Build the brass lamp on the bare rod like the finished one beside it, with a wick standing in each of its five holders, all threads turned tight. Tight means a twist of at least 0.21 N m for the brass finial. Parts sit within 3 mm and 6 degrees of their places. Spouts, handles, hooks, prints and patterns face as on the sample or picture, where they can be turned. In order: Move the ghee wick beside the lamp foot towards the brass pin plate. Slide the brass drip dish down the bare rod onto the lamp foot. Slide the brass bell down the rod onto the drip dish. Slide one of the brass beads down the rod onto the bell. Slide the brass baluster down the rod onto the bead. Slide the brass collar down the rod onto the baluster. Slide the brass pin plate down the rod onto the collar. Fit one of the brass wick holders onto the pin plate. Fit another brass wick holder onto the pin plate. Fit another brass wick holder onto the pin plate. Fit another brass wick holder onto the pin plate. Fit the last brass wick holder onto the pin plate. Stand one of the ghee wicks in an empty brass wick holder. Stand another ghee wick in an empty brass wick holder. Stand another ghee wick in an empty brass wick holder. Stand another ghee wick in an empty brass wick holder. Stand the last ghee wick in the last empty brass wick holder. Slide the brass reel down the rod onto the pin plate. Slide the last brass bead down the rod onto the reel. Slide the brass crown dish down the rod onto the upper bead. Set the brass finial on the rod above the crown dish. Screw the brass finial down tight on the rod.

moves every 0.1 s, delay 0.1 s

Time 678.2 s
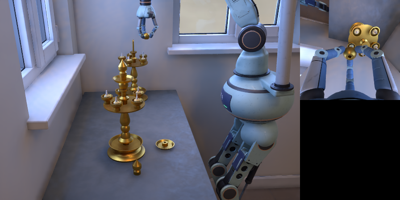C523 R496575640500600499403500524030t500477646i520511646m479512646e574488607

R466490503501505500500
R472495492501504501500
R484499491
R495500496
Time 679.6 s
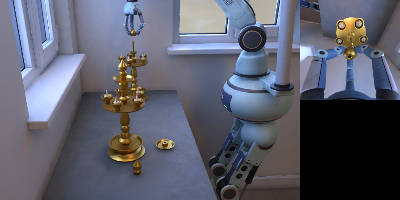C523 R481572639500600500405500531030t500477646i520511646m479512646e562497610

R498503497
R498504497
R499504497
R500505498
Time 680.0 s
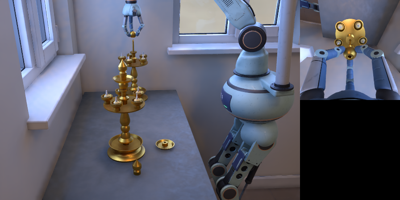C523 R480574638501600500405501531030t500477646i520511646m479512646e561498610

R500505499
R500505500
R500505500
R500505500
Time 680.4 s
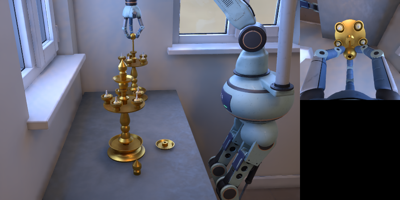C523 R480576637501600500405501531030t500477646i520511646m479512646e560498610

R500505500
R500506500
R500507499
R499496499
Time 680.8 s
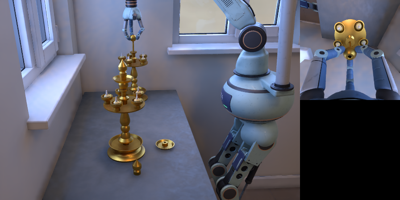C523 R480578637501600500405501531030t500477646i520511646m479512646e560499610

hold
R500496500
hold
hold
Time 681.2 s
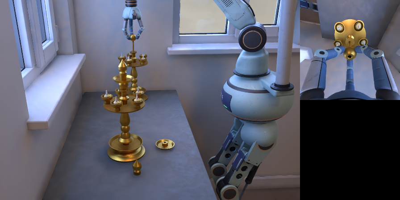C523 R480577637501600500405501531030t500477646i519511646m479511646e560499610

hold
R500500499
R500502499
R500504500
R500505500
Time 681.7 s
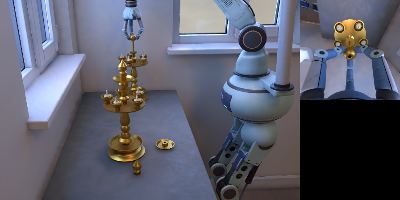C523 R480578637501600500405501531030t500477646i519511646m479511646e560499610

R500504500
hold
hold
hold
R500509500
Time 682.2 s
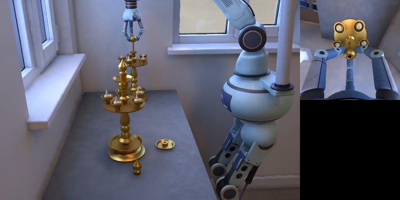C523 R480579637501600500405501531030t500477646i519511646m479511646e560499610

R500520500
R500525500
R500524500
R501518500
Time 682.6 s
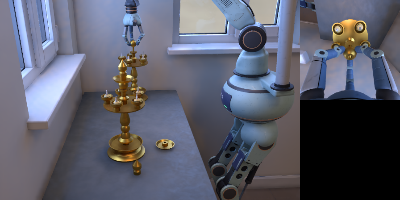C523 R480588638501600500405501531030t500477646i520511646m479511646e558501610

R500510500
R500503500
hold
hold
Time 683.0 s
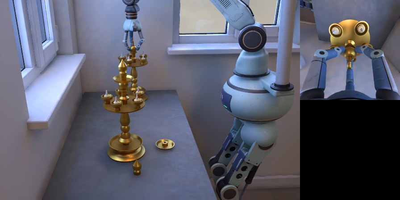C523 R480592638501600500405501531030t500477646i520511646m479512646e557501611

R500500500t500510496i488494495m513495495
Rt500503499i496498499m504498499
Rt500499500i501500500m499500500
Rt500497500i503501500m497501500
Rt500495500i504502500m496502500
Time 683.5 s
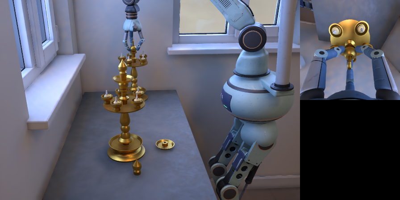C523 R480592638501600500405501531032t500476646i521512647m478512646e557501611

Rt500495500i505503500m496503500
Rm498502500
hold
R500499500
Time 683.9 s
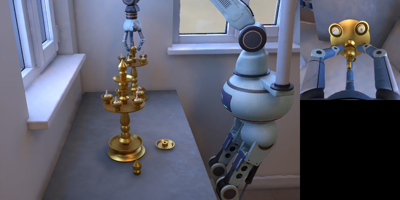C523 R480592638501600500405501531043t500470646i526515647m474515646e557501611

R500498500
R500498500
hold
hold
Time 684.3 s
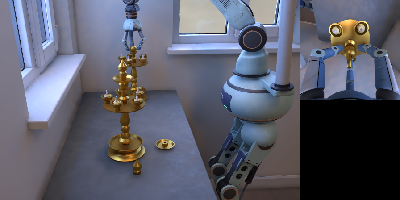C523 R480591638501600500405501531044t500470646i526515647m474515646e557501611

R500490499500499500500
R501479498500498500500
R502469494500497500500
R503465489500496500500t500504500i496498500m504498500
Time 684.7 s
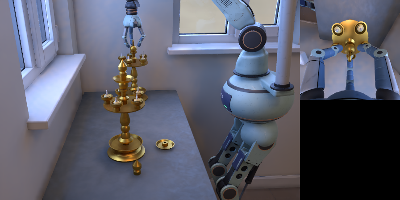C523 R481584636501600500404501528044t500470646i526515647m474515646e560499609

R506466478500494500500t500504499i494497498m504497499
R509475468500493499500t500503500i496498500m503498500
R512488458500493499500t500504499i494497498m505497498
R513500453500492500500t500499500i501500500m500501500
